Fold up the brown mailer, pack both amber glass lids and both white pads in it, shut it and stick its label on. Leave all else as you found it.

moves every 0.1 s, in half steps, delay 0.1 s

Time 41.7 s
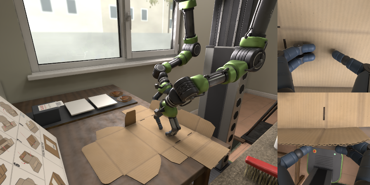C520 R532595452481589458428516567046t500468629i512531630m488531631e596520534 L528601398489599492441499581033t500526629i512475631m488475630e621523420

R489494487500458522500 Lt500499500
R494496487501456524500
R495496485502456523500
R498496481503456525500i500499500
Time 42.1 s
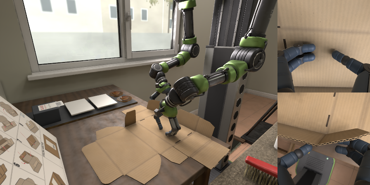C520 R530595450480586453413506549047t500468629i512532631m488531631e593521532 L528601398489599492441500581033t500525629i512475631m488475630e621523420

R500496478506456526500
R504496471506458526500
R514496460504468522500i500497499
R526496447502478517500
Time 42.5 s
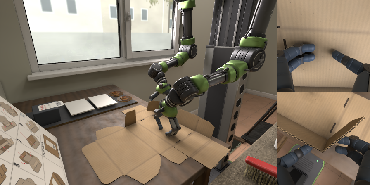C520 R531594446479585451404492528047t500468629i512533631m488531631e589522531 L528601398489599492441500581033t500525629i512475631m488475630e621523420

R534492441507478514500 Lt500499501
R536490440511476514500i500497500
R535490448i500497500
R533492457504494503500
